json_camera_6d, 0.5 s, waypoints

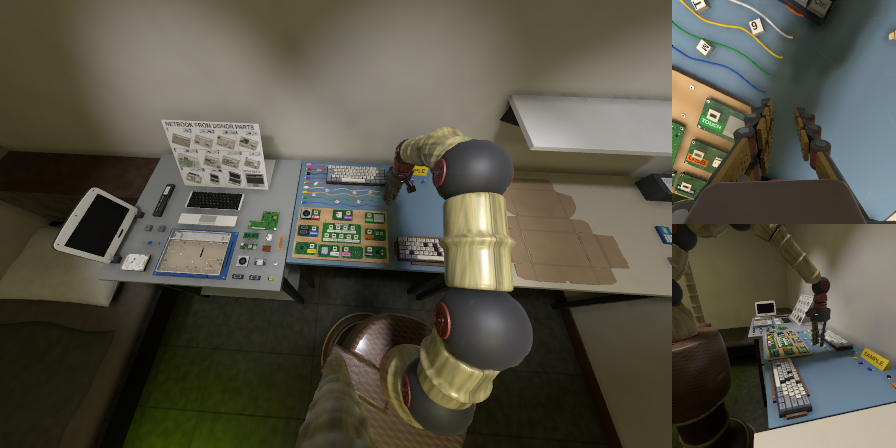R 242 -116 996, 0 45 89, 89 -40 21, 26. Base. Camera 919, 0 -45 -90
{"arm": {"position": [0.242, -0.116, 0.996], "rotation": [-0.453, -0.796, 0.401, 0.891, -0.404, 0.206], "gripper": 0.026}, "base": [0.000, 0.000, 0.000]}

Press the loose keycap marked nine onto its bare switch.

{"arm": {"position": [0.176, -0.173, 1.036], "rotation": [-0.611, -0.710, 0.350, 0.792, -0.545, 0.277], "gripper": 0.026}, "base": [0.000, 0.000, 0.000]}
